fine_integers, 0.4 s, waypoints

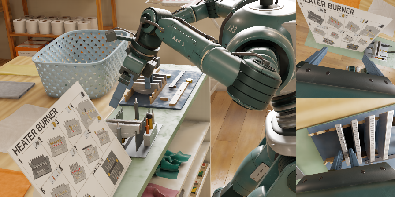R 458 -356 54, 0 0 -100, -12 -99 -1, 22. L 386 336 313, 47 -3 -88, -7 -100 -1, 110. Base. Camera 88 1441 792, 19 -90 -40, -98 -18 -5
45782,-35555,5382,-31307,1911,-27,2206,38641,33624,31281,30365,-1079,7580,11000,0,0,0

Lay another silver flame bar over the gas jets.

45781,-35588,5078,-31390,1929,-20,6,38631,33625,31285,30364,-1078,7583,11000,-2,1,0
